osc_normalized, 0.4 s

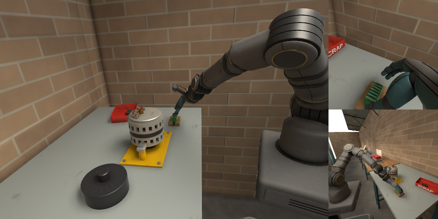R 520 -64 57, 51 16 -84, 29 -96 0, 65, tips 13 1 104, 18 78 105, 3 79 105. Camera 203 611 390, 45 -80 -39, -88 -46 -7

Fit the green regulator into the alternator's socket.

[0.016, 0.002, -0.095, -0.047, 0.123, -0.001, -0.23, 0.000, 0.041, 0.000, -0.001, -0.044, 0.000, 0.000, -0.045, -0.003]
